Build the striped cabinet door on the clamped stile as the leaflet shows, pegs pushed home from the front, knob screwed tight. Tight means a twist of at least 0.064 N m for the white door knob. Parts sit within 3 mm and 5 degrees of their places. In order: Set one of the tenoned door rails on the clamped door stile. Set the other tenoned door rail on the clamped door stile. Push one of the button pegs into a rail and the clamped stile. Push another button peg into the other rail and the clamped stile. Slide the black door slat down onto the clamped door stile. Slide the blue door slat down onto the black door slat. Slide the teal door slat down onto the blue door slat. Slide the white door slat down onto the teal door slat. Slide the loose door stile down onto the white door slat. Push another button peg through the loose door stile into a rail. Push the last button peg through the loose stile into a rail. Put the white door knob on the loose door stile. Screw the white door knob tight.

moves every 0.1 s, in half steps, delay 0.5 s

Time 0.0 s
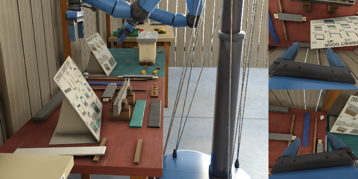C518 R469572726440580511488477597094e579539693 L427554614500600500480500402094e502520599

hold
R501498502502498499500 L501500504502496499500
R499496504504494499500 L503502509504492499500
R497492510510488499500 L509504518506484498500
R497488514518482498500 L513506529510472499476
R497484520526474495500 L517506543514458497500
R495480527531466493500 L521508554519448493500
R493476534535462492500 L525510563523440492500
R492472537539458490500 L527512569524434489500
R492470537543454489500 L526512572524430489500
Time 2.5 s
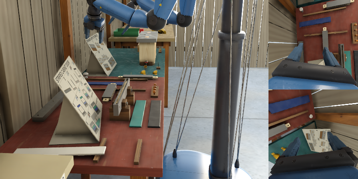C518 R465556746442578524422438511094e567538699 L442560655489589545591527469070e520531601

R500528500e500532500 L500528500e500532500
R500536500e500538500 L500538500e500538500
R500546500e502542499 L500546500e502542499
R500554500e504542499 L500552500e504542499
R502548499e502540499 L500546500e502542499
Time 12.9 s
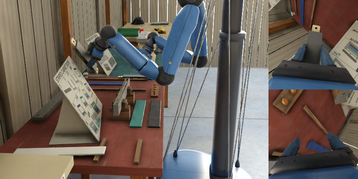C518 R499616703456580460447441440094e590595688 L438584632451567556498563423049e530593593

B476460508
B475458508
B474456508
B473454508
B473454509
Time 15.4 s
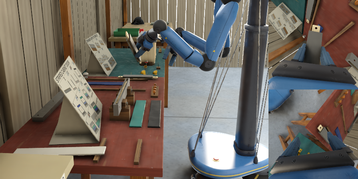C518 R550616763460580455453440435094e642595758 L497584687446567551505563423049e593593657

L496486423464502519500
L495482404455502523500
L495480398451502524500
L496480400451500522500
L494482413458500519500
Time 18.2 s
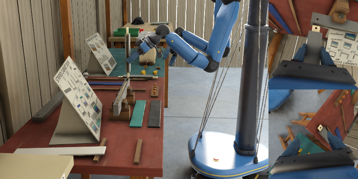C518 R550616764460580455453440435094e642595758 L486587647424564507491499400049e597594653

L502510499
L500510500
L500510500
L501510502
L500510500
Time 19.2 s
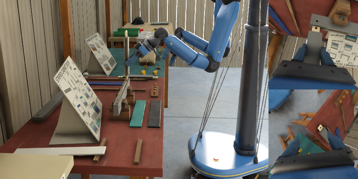C518 R550616764460580455453440435094e642595758 L485591647424564506491499400049e598594653

L500510500
L500508500
L500510500
L500512500
L500510500
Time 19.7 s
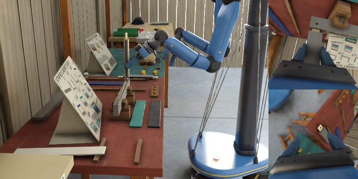C518 R550616764460580455453440435094e642595758 L485594647424564506491499400049e599594654

L500508500
L500510500
hold
hold
L498500501500500500500
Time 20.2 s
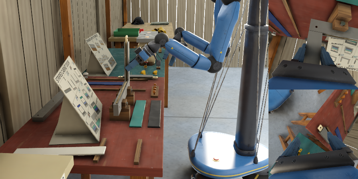C518 R550616764460580455453440435094e642595758 L485597647423564507491499400049e601595654

hold
hold
hold
L500498500
hold
hold
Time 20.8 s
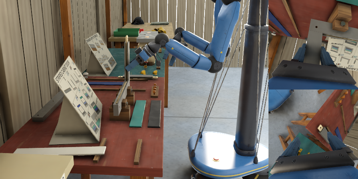C518 R550616764460580455453440435094e642595758 L485597646423563507491499400049e601595654

hold
hold
L500500500500500500519
hold
hold
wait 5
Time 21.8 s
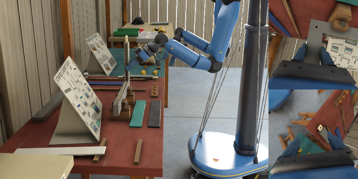C518 R550616764460580455453440435094e642595758 L485597647423564507491499400049e601595654

hold
L508502499
L518502498
L535494498
L548484498498502501500
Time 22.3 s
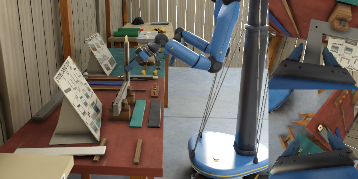C518 R550616764460580455453440435094e642595758 L485597647423564507491499400068e601595654

R502502499 L551482505496504499500
R503504501500498500500 L546486515489510500500
R503508503499496498500 L532498529481518500500
R505510502499496498500 L517508543474526499488
R508514504501494497500 L507516561466534499500
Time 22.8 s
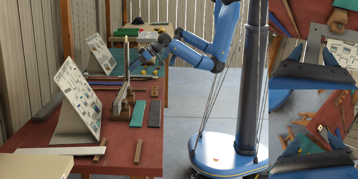C518 R550616764460580455453440435094e642595758 L491597646423564507491499400068e605595654

R510518503501492497500 L502522571458542500500
R510520505499492498500 L497524580454548502500
R513520506499492498500 L492526584450552503500
R513520506501492497500 L488526585448554504500
R510520505501492496500 L488526585448552504500
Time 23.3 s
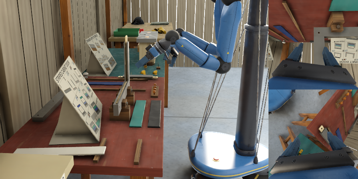C518 R551618764462580454454441434094e642595758 L500595654424565508474482405068e613596656

R510522505501492496500 L485524584448552504500
R513522506499492498500 L487526583448552504500
R513520506499492498500 L487524581448552504500
R512520504501492497500 L488524581449550506500
R510520505501492497500 L488524581449550506500
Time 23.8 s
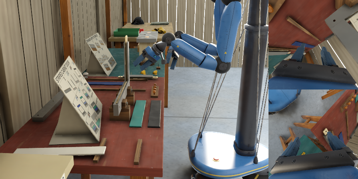C518 R554624765468581452458442430094e642595758 L498603676427568512439444444056e613596658

R511520507499492496500 L491524582449552506500
R511520507499492498500 L491524582447552506500
R513520506501492497500 L491524582447550506500
R513520506501492497500 L491522582449550506500
R513520506499490498500 L491522582447550506500
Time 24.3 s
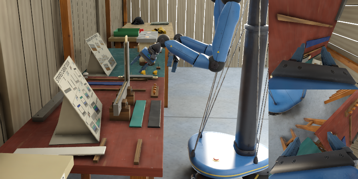C518 R557630767474582449463443427094e641596758 L495610699430570512431429511056e606595662

R511520507499490498500 L492522579447550506500
R511520507501492497500 L494522579449550506500
R510518505501494497500 L495520574451548507500
R512518504501494496500 L496516565455542505500
R510514503499494498500 L497512552465534504500
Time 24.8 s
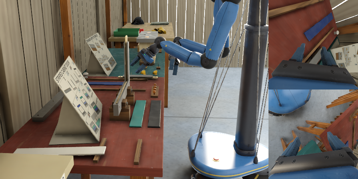C518 R561635768480582447467443424094e640596758 L493617722431571510456448573056e598593671

R505510502500496500500 L498510541473528503500
R503506503500498500500 L499506528482520502500
R503504501 L500502517490510501500
L501502508496504501500
R502500499
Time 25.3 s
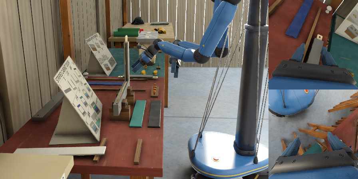C518 R564641770486583446471444422094e639596758 L491622742430571507497488599056e591588683

hold
hold
L499508498
L497518499
L496528499
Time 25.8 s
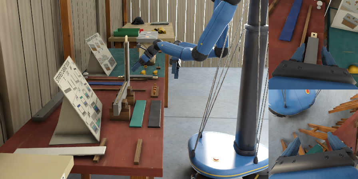C518 R564642770486583445473444422094e639596758 L491624747429570507510501599056e589586687

L494534500
L496536499501500497500
L498532501
R500500500500498500500 L498526501500500500500
L498518501
L498508501
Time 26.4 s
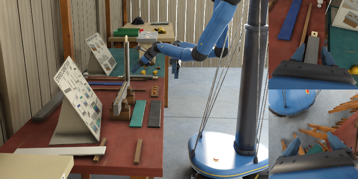C518 R565642770486583445473444422094e639596758 L490627747429570507510500599056e589586687

hold
hold
L502498499500500500460
L502500499500500500460
L500500500500500500460
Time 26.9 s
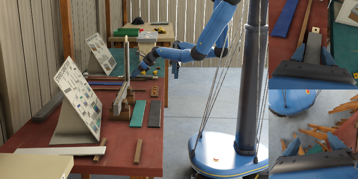C518 R564642770487583445473444422094e639596758 L489635747430571507510500600056e588585688

L500500500500500500460
L500498500500500500490
L500492500500500500490
L502480499500500500490
L504462501
L506446500
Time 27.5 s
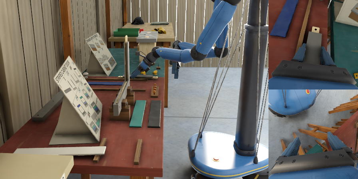C518 R564642770487583445473444422094e639596758 L490636747430571507510500600049e588585688

L508438499
L506442500
L504458501
L503474501
L502486499
hold
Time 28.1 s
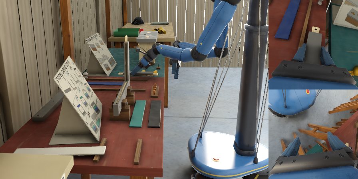C518 R564642770487583445473444422094e639596758 L490628747430571507510500599049e589586687

hold
L500500500
hold
L495496493502496499500
L489492483504490499500
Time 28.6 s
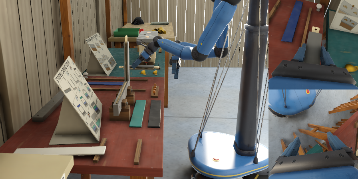C518 R564642770487583445473444422094e639596758 L492618747430571507510500599049e589586687

L480488467507484495500
L471482449511476494500
L462474429516466492500
L456470414520456491500
L455466399522452490500
L453464387522450490500
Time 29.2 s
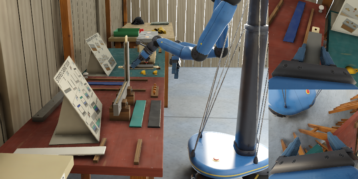C518 R564642770487583445473444422094e639596758 L490617745430571505505498600049e588586687

L454462385524448489500
L456460384526448489500
L457460386526448489500
L456460388524448491500
L455458391524448491500
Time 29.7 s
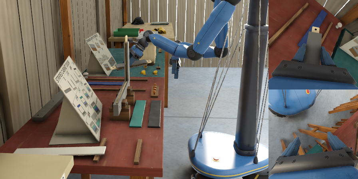C518 R564642770487583445473444422094e639596758 L478610722437577493467482593049e581584684

L455456391526450491500
L456454388527450492500
L458456388527450492500
L466456387530450494500
L474458386530450496500
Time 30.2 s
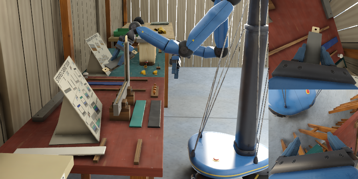C518 R564642770487583445473444422094e639596758 L465599690451586485426468559049e567577676

L485464382531452497500
L495470381532454501500
L506478379532456506500
L518484379532458508500
L528488377531460510500
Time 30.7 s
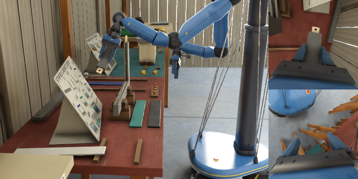C518 R564642770487583445473444422094e639596758 L453588660465593489406466508049e549564663

L536490381529460511500
L541490383530460513500
L546490384529460515500
L550492384529460515500
L553490386529460515500
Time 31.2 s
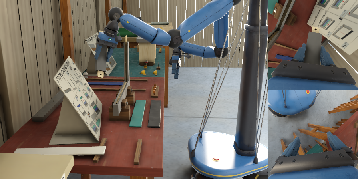C518 R564642770487583445473444422094e639596758 L454581626464593504415469458049e546558643

L553490386527458516500
L550490384524456515500
L548488391524458515500
L545490399522462515500
L537492414517468513500
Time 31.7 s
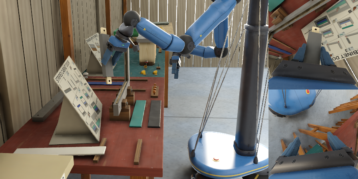C518 R564642770487583445473444422094e639596758 L466579593449585513442478422049e557563623

L531494432514476510500
L515506454509484507500
L501520472506488504500
L486532490
L478538497
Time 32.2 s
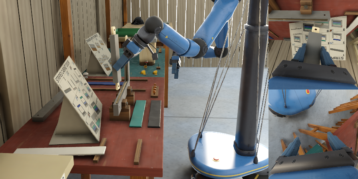C518 R564642770487583445473444422094e639596758 L478577563434574509479493403049e569565610

L481530500
L488518502
L494506502
hold
L502498499
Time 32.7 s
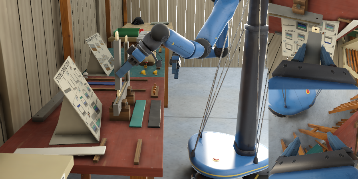C518 R564642770487583445473444422094e639596758 L479582554430571507490500400049e572565606

hold
L500500500501498502500
hold
hold
L503500501
L504504501
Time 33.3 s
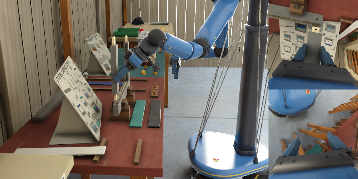C518 R564642770487583445473444422094e639596758 L477586554430571506490499400049e571564607

L504506499
L502504499
L503502501
L501504502
L500506500
L500508500
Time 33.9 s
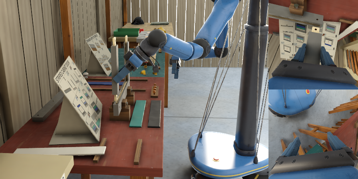C518 R564642770487583445473444422094e639596758 L477586554429570506491499400049e572565607

L500508500
L500508500
L500508500
L500510500501500502500
L500516500
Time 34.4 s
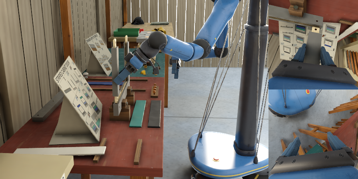C518 R564642770487583445473444422094e639596758 L477588554429570506491499400049e572566607

L498520501
L497502499
hold
hold
hold
